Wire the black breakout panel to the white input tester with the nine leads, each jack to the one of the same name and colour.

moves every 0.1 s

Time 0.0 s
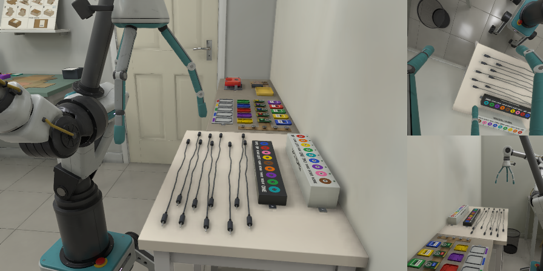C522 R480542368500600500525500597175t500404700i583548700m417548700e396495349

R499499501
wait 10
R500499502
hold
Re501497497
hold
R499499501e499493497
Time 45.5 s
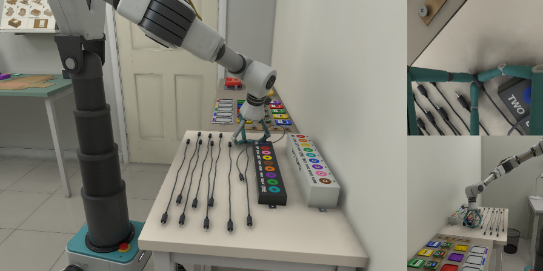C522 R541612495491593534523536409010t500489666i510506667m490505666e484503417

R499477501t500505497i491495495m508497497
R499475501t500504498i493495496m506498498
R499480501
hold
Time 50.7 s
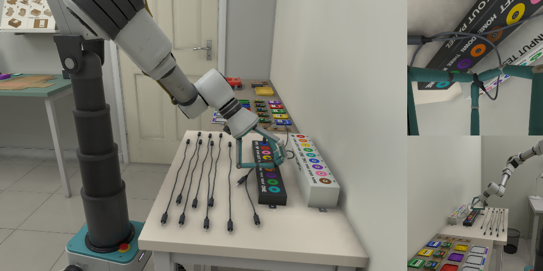C522 R556598421564574479577438517010t500489666i511506667m490505666e465495375

hold
hold
R496492506501503502500
R492485513501505505500
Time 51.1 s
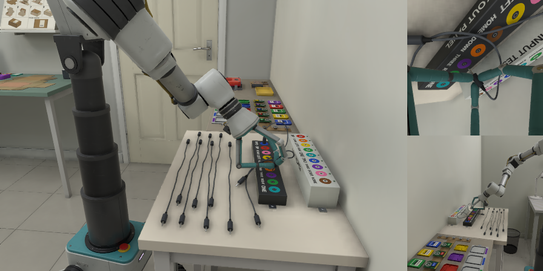C522 R556598421564574479577438517010t500489666i511506667m490505666e465495375

R487480524503510509500
R482480533504514513500
R479484539505517515500e523491522
R477487543506518517500
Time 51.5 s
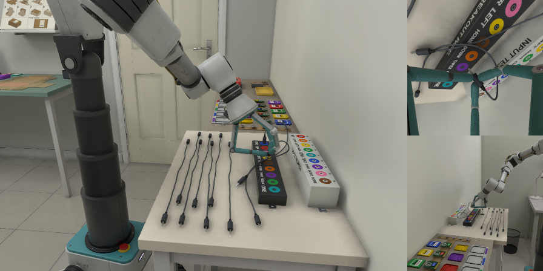C522 R551593429553581475585447505010t500489666i511506667m490505666e470493379

R475491545507518517500
R475494547508517517500
R476497548509517517500
R478499549509517517500e517504531
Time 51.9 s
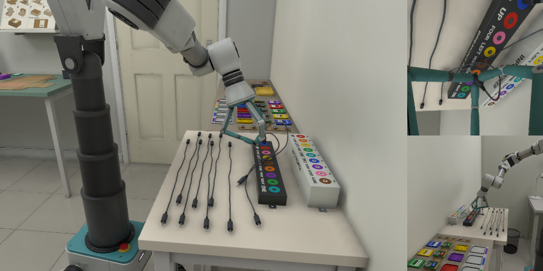C522 R543592442532591474592463484010t500489666i511506667m490505666e476493388

R481500550510518517500
R484501551511518516500
R488503551512517516500
R492504552512517515500
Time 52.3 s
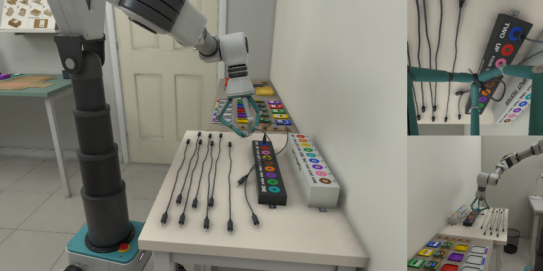C522 R536593458512597481591482464010t500489666i511506667m490505666e481495398

R496506552513517514500e509512536
R500509552513517514500e508512538
R505512551514516513500i491495495
R507517549515516513500t500505497i490495494m509497496
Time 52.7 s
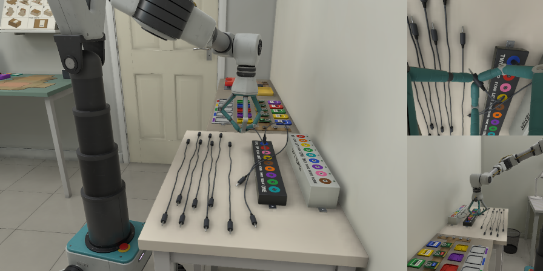C522 R535596475494600494585502447010t500489666i511506667m490505666e484499410

R508524544516516512500t500506497i489494493m510497495
R508531538516516512500i488494493
R506535528515514510500m510496495
R505536519513511507500
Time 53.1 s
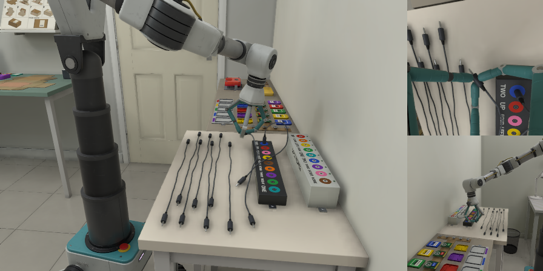C522 R536604488481597512573522435010t500490666i511506667m490505666e483506422

R503531510509508504500
R502524505t500506496
R500514502m510497495
hold
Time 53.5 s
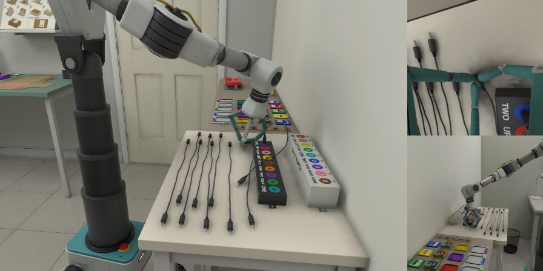C522 R537613491478595521567530433009t500490666i511506667m491505666e481510428

R499502501500500500500
hold
Rt500503499i492495495m506498497
hold
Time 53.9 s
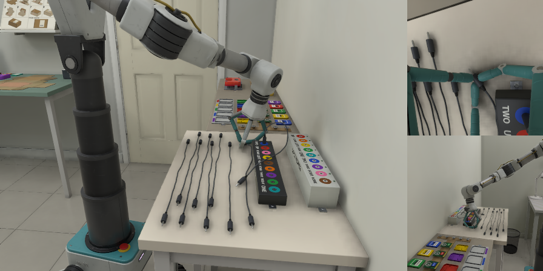C522 R537614491478595521567531433009t500490666i511506667m491505666e481511428

Rt500502499i493497496m505499498
Rt500501499i497499499m502500499
Rt500500499i500501500m500501500
Rt500499499i501501500m499501500
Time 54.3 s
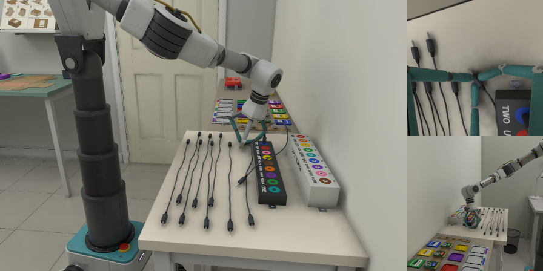C522 R537613491478595521567531433011t500489666i511506667m490506666e481511429

Rt500498500i501501500m499501500
Rt500497501i502501500m498501500
Rt500494501i505503500m495503500
Rt500489501i509505500m490506501
